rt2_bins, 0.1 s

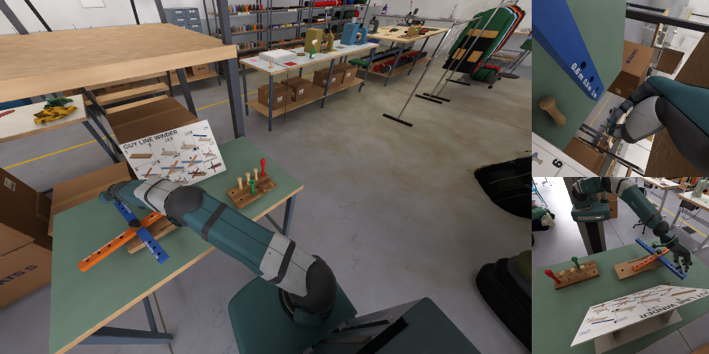R 738 512 136, 85 -6 -53, 1 99 -10, 7, tips 15 31 125, 16 62 125, 6 44 74. Base. Head -25 47. Camera 12 139 753, 62 -30 -73, -43 -90 0

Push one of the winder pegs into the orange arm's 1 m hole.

0 124 128 131 128 128 128 237 128 128 128 128 128 128 128 128 128 128 128 128 128 128
